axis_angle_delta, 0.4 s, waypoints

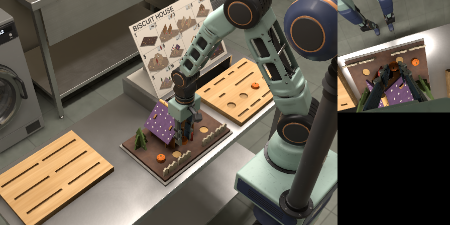R 382 82 99, 0 0 -100, 2 100 0, 31. Base. Camera -288 825 1196, 50 -51 -70, -71 -71 0

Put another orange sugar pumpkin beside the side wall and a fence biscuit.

position: 0.5 2.5 -3.6; rotation: 0.89 -0.45 0.03 0.5; gripper: 2.7
base: 0.0 0.0 0.0
